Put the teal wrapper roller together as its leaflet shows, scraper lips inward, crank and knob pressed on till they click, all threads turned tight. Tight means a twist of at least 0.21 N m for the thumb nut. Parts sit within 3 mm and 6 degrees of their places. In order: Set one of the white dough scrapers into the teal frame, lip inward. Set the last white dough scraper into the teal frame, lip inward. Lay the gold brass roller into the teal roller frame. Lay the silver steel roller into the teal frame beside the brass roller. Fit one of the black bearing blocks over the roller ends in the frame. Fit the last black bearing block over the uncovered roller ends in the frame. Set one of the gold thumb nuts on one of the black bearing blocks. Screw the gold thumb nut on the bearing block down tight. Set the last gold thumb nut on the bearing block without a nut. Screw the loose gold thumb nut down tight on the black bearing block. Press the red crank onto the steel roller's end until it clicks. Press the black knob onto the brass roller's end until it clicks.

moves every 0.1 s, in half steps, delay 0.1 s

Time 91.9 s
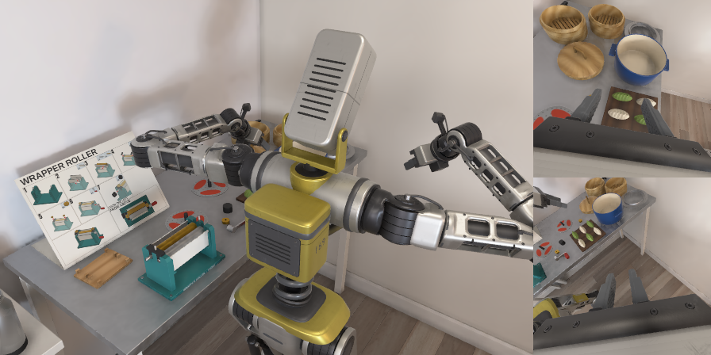C531 R604656529473571565592500538024e650651436 L496686619540571558582500443070e417651545

B545500502
B551500502
B556500502
B560500502
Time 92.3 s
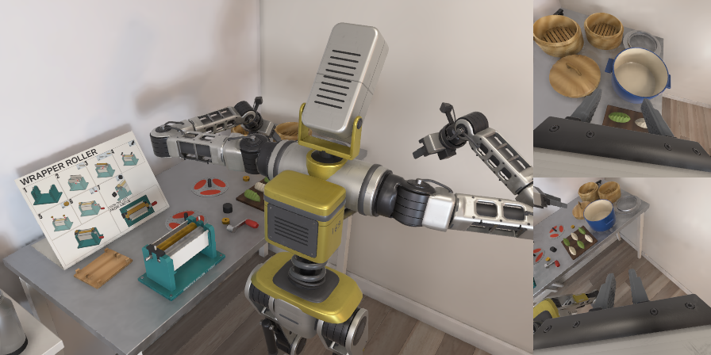C531 R616656547472571565592500539024e662651455 L508686637540571558583500444070e429651562

B563500502
B566501503
B569501503
B570500503
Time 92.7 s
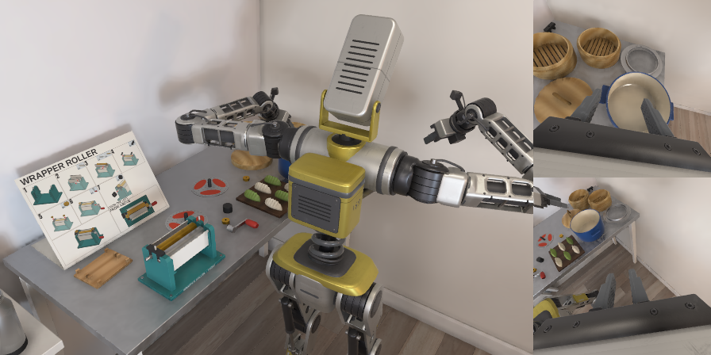C531 R632656572472571565592500540024e679651481 L523686662539571558583500444070e444651586

B570500502
B569500502
B567500503
B564500503
